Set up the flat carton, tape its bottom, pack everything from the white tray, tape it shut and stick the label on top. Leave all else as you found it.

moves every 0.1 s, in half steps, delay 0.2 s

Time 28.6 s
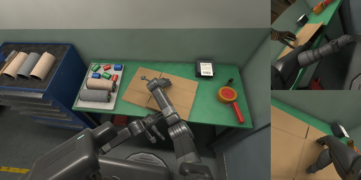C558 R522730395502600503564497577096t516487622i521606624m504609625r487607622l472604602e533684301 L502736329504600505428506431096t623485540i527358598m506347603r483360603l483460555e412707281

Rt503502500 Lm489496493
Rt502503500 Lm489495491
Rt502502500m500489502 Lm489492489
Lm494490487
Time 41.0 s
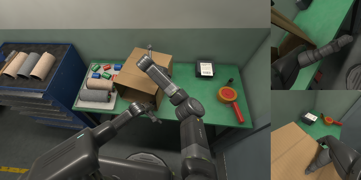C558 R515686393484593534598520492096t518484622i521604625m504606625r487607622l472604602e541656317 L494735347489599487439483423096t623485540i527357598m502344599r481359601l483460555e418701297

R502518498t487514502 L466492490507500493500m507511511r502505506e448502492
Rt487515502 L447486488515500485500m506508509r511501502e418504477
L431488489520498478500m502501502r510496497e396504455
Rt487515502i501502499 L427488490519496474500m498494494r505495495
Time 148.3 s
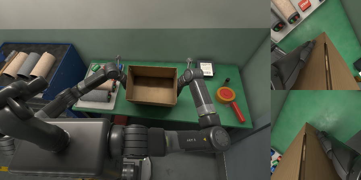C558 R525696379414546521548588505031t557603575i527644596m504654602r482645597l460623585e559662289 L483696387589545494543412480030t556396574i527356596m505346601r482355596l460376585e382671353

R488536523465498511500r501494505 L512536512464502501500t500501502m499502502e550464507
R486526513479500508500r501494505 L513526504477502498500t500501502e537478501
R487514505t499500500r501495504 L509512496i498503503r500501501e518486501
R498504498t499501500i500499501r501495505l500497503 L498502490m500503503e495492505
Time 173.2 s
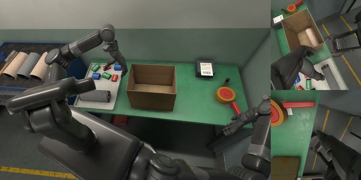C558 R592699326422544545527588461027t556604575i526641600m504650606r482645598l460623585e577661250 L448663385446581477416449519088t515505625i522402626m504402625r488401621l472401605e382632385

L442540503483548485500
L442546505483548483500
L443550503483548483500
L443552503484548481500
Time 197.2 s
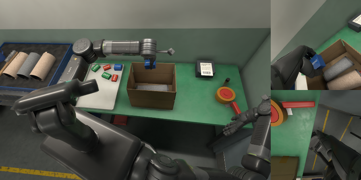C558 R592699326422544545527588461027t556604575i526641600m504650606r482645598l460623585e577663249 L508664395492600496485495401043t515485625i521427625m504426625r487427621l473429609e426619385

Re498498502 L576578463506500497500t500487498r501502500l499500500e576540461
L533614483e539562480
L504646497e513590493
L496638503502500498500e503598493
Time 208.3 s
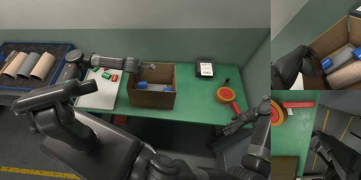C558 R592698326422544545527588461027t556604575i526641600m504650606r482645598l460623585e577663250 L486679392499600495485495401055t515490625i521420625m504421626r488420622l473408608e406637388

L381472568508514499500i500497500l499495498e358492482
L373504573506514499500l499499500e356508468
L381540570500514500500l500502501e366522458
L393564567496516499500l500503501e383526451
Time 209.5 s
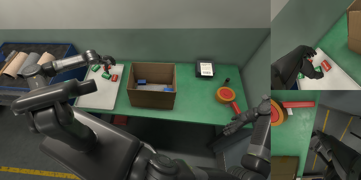C558 R591698326422544545527588461027t556604575i526641600m504650606r482645598l460623585e577663250 L430702427500600495457496410071t515497625i521411625m504410626r488409622l472408608e352639370

L437572532506508499500
L459548520504504499500
L481520510
L494506503502502500500
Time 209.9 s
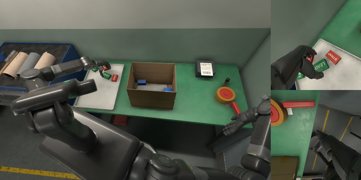C558 R591698326422544545527588461027t556604575i526641600m504650606r482645598l460623585e577663250 L416719435500600499451499413071t515497625i521411625m504410626r488409622l472408608e348642366

hold
hold
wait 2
L502498500
hold
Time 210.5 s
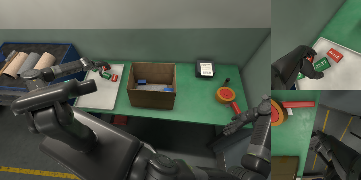C558 R591698326422544545527588461027t556604575i526641600m504650606r482645598l460623585e577663250 L414721436500600500450500413071t515497625i521411625m504410626r488409622l472408608e348643366

L502498500
hold
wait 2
L500508498t500497500i500505500m500505500r500504500l500505501e505496505
L500520498
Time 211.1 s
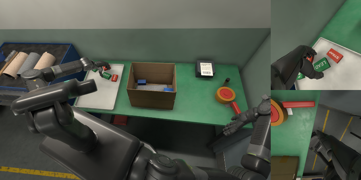C558 R591698326422544545527588461027t556604575i526641600m504650606r482645598l460623585e577663250 L415721436500600500450500413071t515497625i521411625m504410626r488409622l472408608e348643366

L500532498m500505500r500504500l500505500
L498538498t500497500i500505500m500505500r500505500l500505500
L498536498t500497500i500505500m500505500l500505500
L500530498t500497500i500505500m500506500r500505500l500505500
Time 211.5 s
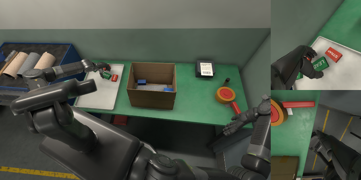C558 R591698326422544545527588461027t556604575i526641600m504650606r482645598l460623585e577663250 L415725435500600500450500413064t515494625i521415625m504416626r488413622l473414609e349643367

L500522500t500497500i500505500m500506500r500505500l500505500
L500514500t500497500i500505500m500506500r500505500l500505500
Lt500496500i500505500m500506500r500505500l500505500
Lt500496500i500505500m500506500r500505500l500505500
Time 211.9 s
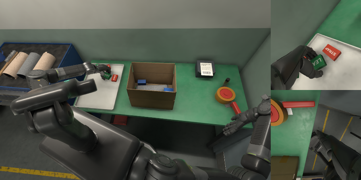C558 R591698326422544545527588461027t556604575i526641600m504650606r482645598l460623585e577663250 L415731435501600500450500413053t515491625i521422626m504423626r488420622l473421609e351646368

Lt500496500i500505500m500506500r500505500l500505500
Lt500495500i500505500m500506500r500506500l500505500
Lt499500500i500505500m500501500r500506500l500505500
Li500506500m500500499r500506500l500505500
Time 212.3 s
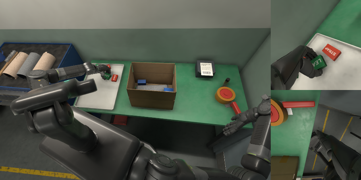C558 R591698326422544545527588461027t556604575i526641600m504650606r482645598l460623585e577663250 L415732436501600500450500413044t516487625i521428626m504429626r488426622l473427609e351646368

Lt500495499i500502499m500503498r500508500l500505500
Lt501489499i500502499m500505499
Lt501484498i500503499m500505499r500502499
L498500500i500505499r500503499
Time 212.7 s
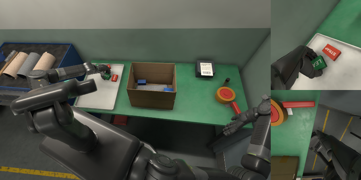C558 R591698326422544545527588461027t556604575i526641600m504650606r482645598l460623585e577663250 L415732435500600500450500413042t515488625i521431625m504431625r488433622l472433609e351646368

Lt499486498
L498500498r500502499
Lr500502499
hold
hold
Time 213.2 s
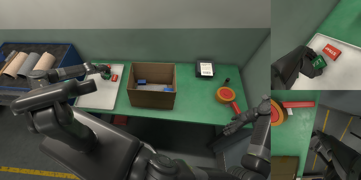C558 R591698326422544545527588461027t556604575i526641600m504650606r482645598l460623585e577663250 L415732436500600500450500413040t517486624i521430625m504431625r487432622l472434609e351646368

L500492500
L500480500
L502444500t498487499
L507410495500504500500
L532390478498514502500
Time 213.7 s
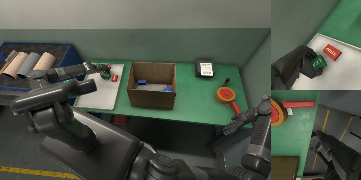C558 R591698326422544545527588461027t556604575i526641600m504650606r482645598l460623585e577663250 L415730436500600500450500413040t517486624i521430625m504431625r487432622l472434609e351646368

L562388460496524503500
L580390448496530501500
L583394443496532501500
L583394442496534501500e516474517
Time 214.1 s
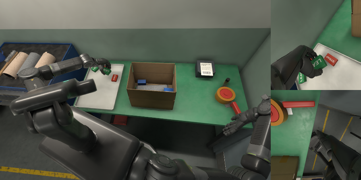C558 R591698326422544545527588461027t556604575i526641600m504650606r482645598l460623585e577663250 L423709430499600499441499419040t516486625i521430625m504431625r487432622l472434609e348640366

L581394442498536500500t497487498m501505499
L580394440498536498500
L582396438497536496500
L585402435497538496500
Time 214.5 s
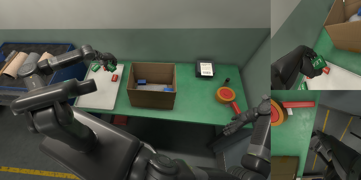C558 R592698326422544545527588461027t556604575i526641600m504650606r482645598l460623585e577663250 L439688419498600498424497435040t516486625i521430625m504431626r487432622l472434609e350635369

L591408434500540498500
L598424428502542498500e567474542
L606440425502544498500
L613462421502546500500
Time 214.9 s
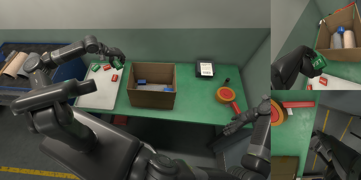C558 R591698326422544545527588461027t556604575i526641600m504650606r482645598l460623585e577663250 L456669406499600498409498458040t515486625i521431625m504431626r487432622l472434609e358631375

L615482421502544500500
L619500420500542498500e607500537
L617514421500540498500e613504529
L610532426502538498500e608514520
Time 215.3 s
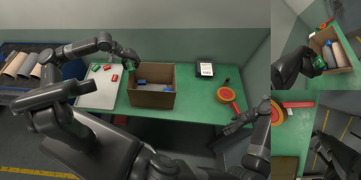C558 R592699326422544545527588461027t556604575i526641600m504650606r482645598l460623585e577662250 L479663391499600499401499487040t515486625i521431625m504431626r487432622l472434609e376628384

L599552432502534498500e598528512
L563590455502522498500t499487498m500505498r501502499e566546504
L525622479e524564497
L501642496500502498500e503572493
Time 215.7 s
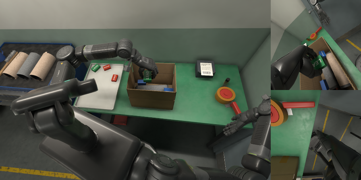C558 R592699326422544545527588461027t556604575i526641600m504650606r482645598l460623585e577662250 L501671376499600500401499512040t515486625i521431625m504431626r487432622l472434609e398631388

L496638499
L496620501
L496598499
L498570500t500487498i500504499r500501500
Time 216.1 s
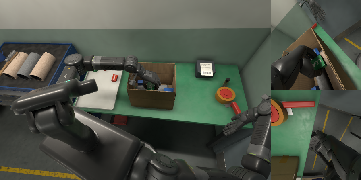C558 R591698326422544545527588461027t556604575i526641600m504650606r482645598l460623585e577663249 L502698375500600499401500514040t515486624i521431625m504432625r488432622l472434609e401644387

L498550498
L498530500
L498516500
L496506499
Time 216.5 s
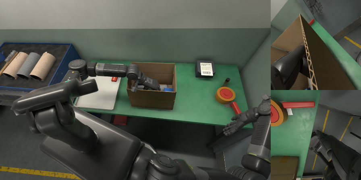C558 R592699326422544545527588461027t556604575i526641600m504650606r482645598l460623585e577663249 L503712375500600500401500514040t515486624i521430625m504431625r488432622l473434609e402652385

hold
L498498498
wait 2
L498496500t500494499i500503499m500503499r500501500
L498488500t500501500i500501500m500501500r500501500
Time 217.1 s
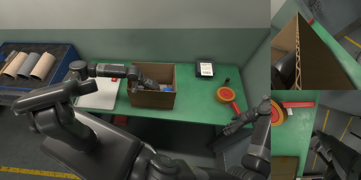C558 R592699326422544545527588461027t556604575i526641600m504650606r482645598l460623585e577663250 L503714375500600500401500514040t515486624i521430625m504431625r488432622l473434609e402654385

L498464500i500499500m500499500r500499500l500499500
L496436499t500501500i500498500m500498500r500498500l500498500e498464509
L498398498t500501500i500497500m500497500r500496500l500497500e496444513
L498370500t500502500i500497500m500497500r500496500l500496500e499432515
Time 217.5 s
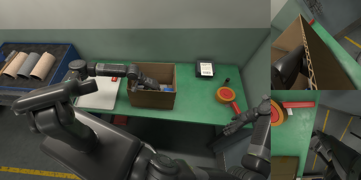C558 R592699326422544545527588461027t556604575i526641600m504650606r482645598l460623585e577663250 L503709375500600500401500514043t515488624i521429625m504430625r488431622l473434609e402653385

L498356500t500506500i500489500m500488500r500488500l500488500e500430512
L494358501500498502500t500509500i500486500m500484500r500487500l500481500e504428509
L485380509497484507500t500506500i500488500r500487500
L473414519494468511500t500501500
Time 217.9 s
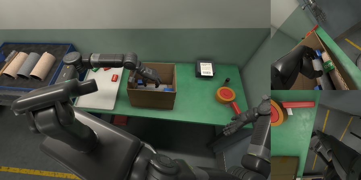C558 R592699326422544545527588461027t556604575i526641600m504650606r482645598l460623585e577663250 L503685375500600500401500514055t515492624i521422625m504422626r488423622l472425610e401641388

L465446529493456516500t500498500r500496500
L462470534493452516500l500499500
L460482534493450516500
L460486534493450516500l500499500
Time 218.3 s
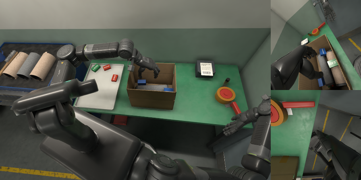C558 R592699326422544545527588461027t556604575i526641600m504650606r482645598l460623585e577663250 L497669380492600496401492492067t515494624i521413625m504412625r488413622l472412609e400629389

L461484532495450515500l500499500
L459486532496448513500e487468496
L459486530498448513500
L457486531498448511500
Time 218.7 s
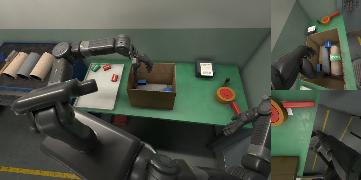C558 R592699326422544545527588461027t556604575i526641600m504650606r482645598l460623585e577663250 L490666386485598487411481459066t515494624i521413625m504412625r488412622l472410609e397624388

L459488530498448511500
L457490533500448508500
L457492531501448508500
L457494531501448508500
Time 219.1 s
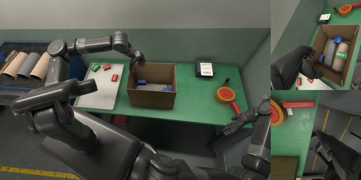C558 R592699326422544545527588461027t556604575i526641600m504650606r482645598l460623585e577663250 L482664392484597480433474431066t515494624i521413625m504412625r488412622l472410609e394620387

L457498529501448508500
L457502531503448507500
L457506531503448506500e487490496
L457510531503448506500
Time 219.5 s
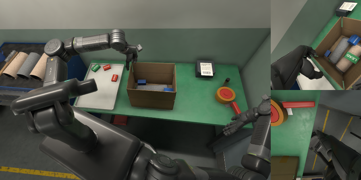C558 R592699326422544545527588461027t556604575i526641600m504650606r482645598l460623585e577663250 L474663398487596476463473411066t515494624i521413625m504412625r488412622l472410609e391618387

L455516531503448506500
L457522531503448506500
L455532531503448504500
L455538531503448504500
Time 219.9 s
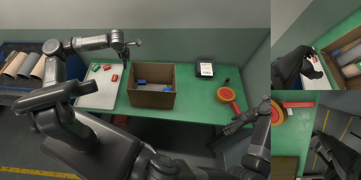C558 R592699326422544545527588461027t556604575i526641600m504650606r482645598l460623585e577663250 L466666404493596474498474403066t515494624i521413625m504412625r488412622l472410609e390617386

L455544531503448506500
L457552531503448506500
L457560533505448505500e500518502
L455568533505448507500e507522503
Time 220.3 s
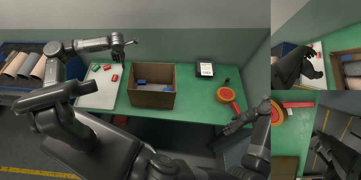C558 R592699326422544545527588461027t556604575i526641600m504650606r482645598l460623585e577663250 L458674411499597474533476409066t515494624i521413625m504412625r488412622l472410609e388620387

L455572533505448507500
L453578531505448507500
L453582531509448506500
L451584532512448508500
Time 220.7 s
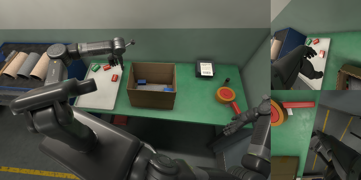C558 R592699326422544545527588461027t556604575i526641600m504650606r482645598l460623585e577662250 L450688418504598478564481426066t515494624i521413625m504412625r488412622l472410609e389625387

L451586530514450510500
L450584528516452509500
L452582525518452509500e516540499
L454574525518456509500e518536499
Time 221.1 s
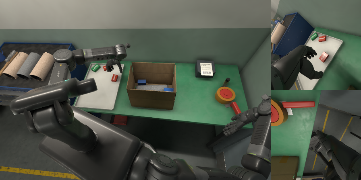C558 R592699326422544545527588461027t556604575i526641600m504650606r482645598l460623585e577662250 L441705425504599487587490452066t515494624i521413625m504412625r488412622l472410609e391634387

L463556519514468508500
L474536511509478504500
L487516505
hold
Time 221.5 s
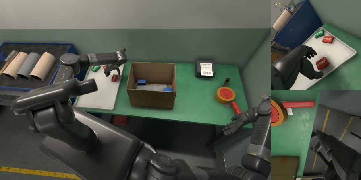C558 R592699326422544545527588461027t556604575i526641600m504650606r482645598l460623585e577663249 L433719430501600498597499476066t515494624i521413625m504412625r488412622l472410609e394642387

L498498500502500500500
hold
hold
L498510498t500495500i500505500m500505500r500504500l500504500
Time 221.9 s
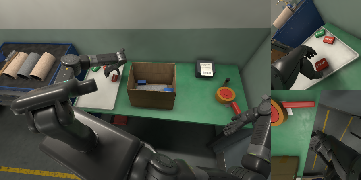C558 R592698326422544545527588461027t556604575i526641600m504650606r482645598l460623585e577663249 L432721430500600500598500480066t515494624i521413625m504412625r488412622l472410609e394643387

L498520498500498500500
L498532498t500497500i500501500m500501500r500504500l500503500
L498534500t500493500i500503500m500501500
L498534500t500499500i500501500
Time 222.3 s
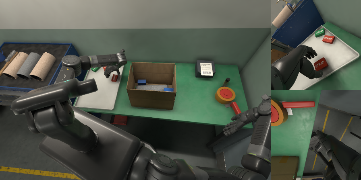C558 R592699326422544545527588461027t556604575i526641600m504650606r482645598l460623585e577663249 L431723430500600500598500480058t515490624i521417625m504416625r488416622l472415609e395645387

L498530498t500495500i500504500m500503500
L498522498t500502500i500499500m500501500
L500514498i500499500m500501500
hold
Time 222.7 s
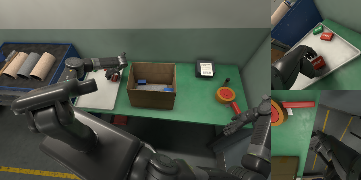C558 R592699326422544545527588461027t556604575i526641600m504650606r482645598l460623585e577663249 L431730430500600500598500480053t515486624i521419625m504417626r488417622l472415609e397648386

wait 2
L498500500t500497500i500503500m500503500r500503500l500502500
Lt500495500i500505500m500505500r500505500l500504500
Li500505500m500505500r500505500l500504500
Lt500496500i500505500m500505500r500505500l500504500
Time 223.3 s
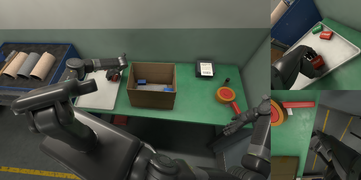C558 R592699326422544545527588461027t556604575i526641600m504650606r482645598l460623585e577663249 L432732430500600500598500480055t515488624i521418625m504418626r488417622l473415609e398650386

Lt500496500i500505500m500505500r500506500l500504500
Lt500496500i500505500m500506500r500505500l500504500
Lt500496500i500505500m500506500r500506500l500504500
Lt500496500i500505500m500506500r500506500l500504500
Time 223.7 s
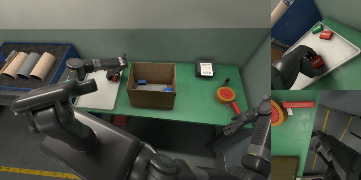C558 R592699326422544545527588461027t556604575i526641600m504650606r482645598l460623585e577663249 L432732430500600500598500480043t515483624i521425625m504425626r488424622l473421609e398650386

Lt500501500i500505500m500501500r500506500l500504500
Lt500497499i500501499m500501499r500505500l500507500
Lt500491499i500502499m500501499r500502499l500506500
Lt501485498i500503499m500503499r500502499
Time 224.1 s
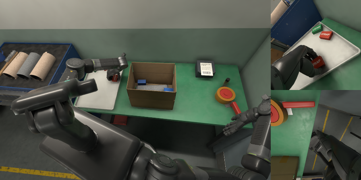C558 R592699326422544545527588461027t556604575i526641600m504650606r482645598l460623585e577663249 L432732430500600500598500480037t515482625i521429626m504430626r488430622l473426609e398650386

Lt500487498
Lt500488498i500506499m500504499r500502499l500502500
hold
Lt499489498
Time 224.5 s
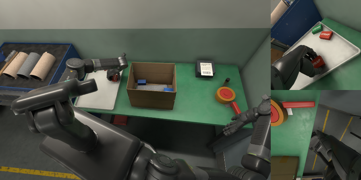C558 R592699326422544545527588461027t556604575i526641600m504650606r482645598l460623585e577663249 L432732430500600500598500480036t516480624i521429625m504430625r488431622l473431609e398650386

Lr500501500
hold
hold
L498492498
L498480498
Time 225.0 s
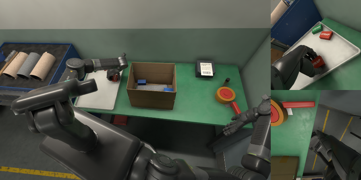C558 R592699326422544545527588461027t556604575i526641600m504650606r482645598l460623585e577663249 L432732430500600500598500480035t516480624i521429625m504430625r487430622l473433609e398650386

L498444498e487466507
L504410497498504500500e479448508
L522382488496516499500e481436510
L540372476494530499500e485436507
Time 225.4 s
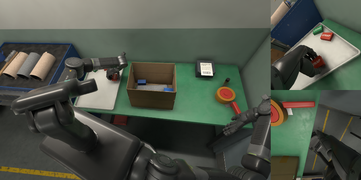C558 R592699326422544545527588461027t556604575i526641600m504650606r482645598l460623585e577663249 L432727430500600500598500480035t516480624i521429625m504430625r487430622l473433609e396647386

L553366468494538499500e493434505
L556368463496542499500e503424504
L556372461498542498500e506400499
L557370459497544496500e515386493
